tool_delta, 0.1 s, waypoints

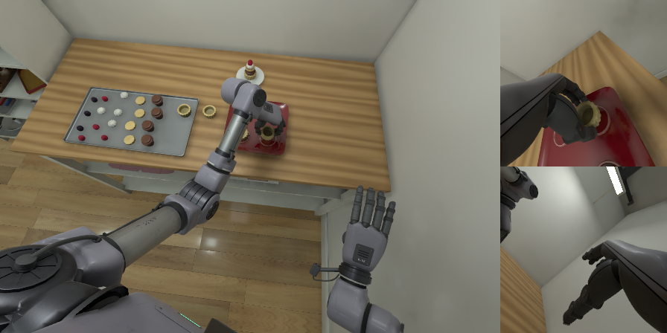R 272 521 91, 44 43 79, -7 -86 51, 96, tips 15 -12 123, 26 105 124, 5 106 125, -16 106 122, -40 102 103. L 68 665 394, 0 100 -1, -100 0 -5, 45, tips 15 -15 124, 23 -74 125, 5 -75 125, -12 -42 57, -28 -39 52. Base. Camera 1524, 0 93 36, 100 0 0

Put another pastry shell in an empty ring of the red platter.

R500500500501500501500i500500500m500500500r500500500 L500498511500499501485t500492499i500503500m500503499r500501501l500501501 B500500500
